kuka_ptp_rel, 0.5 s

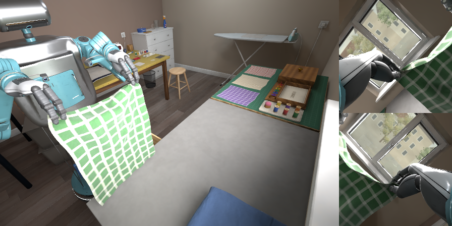R joints 63 14 -24 97 12 -78 18, 661 -159 1227, 56 1 -83, 82 14 55, 0, tips 18 44 122, 24 59 124, 4 58 125. L joints 68 10 -33 94 8 -80 27, 660 97 1226, 55 0 -83, -83 14 -55, 0, tips 17 -47 123, 22 -60 126, 5 -56 123. Torso joints 358. Base. Camera 1112 -224 1461, -54 61 -58, 78 63 -7

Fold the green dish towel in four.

; hold
